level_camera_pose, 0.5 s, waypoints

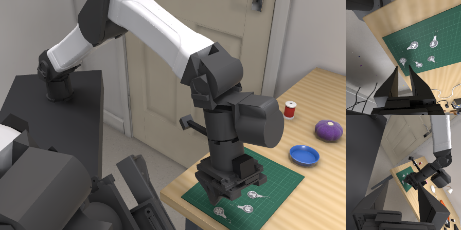R -76 337 357, 30 49 82, 81 -58 5, 75. L 84 515 488, 17 96 -21, 84 -3 54, 28. Camera 557, 0 56 83, 100 0 0
R481584339530549582581442505075 L521629372517596479584497554028

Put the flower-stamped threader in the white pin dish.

L521635371514596477585500553028
